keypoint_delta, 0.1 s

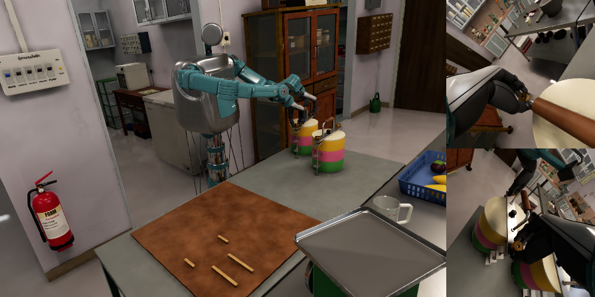R 333 515 1472, 0 100 0, 93 0 37, 20, tips 15 28 125, 24 64 126, 7 64 125. L 449 514 1634, 0 100 0, -93 0 -36, 20, tips 15 -29 126, 24 -64 126, 6 -64 126. Base. Camera 714, -4 38 92, 99 11 0

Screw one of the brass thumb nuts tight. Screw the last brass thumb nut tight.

R501501500510500512485501487t501508498i500497499m500498499 L500501500514500512486500488t500488497i499506498m500504498 B500500500
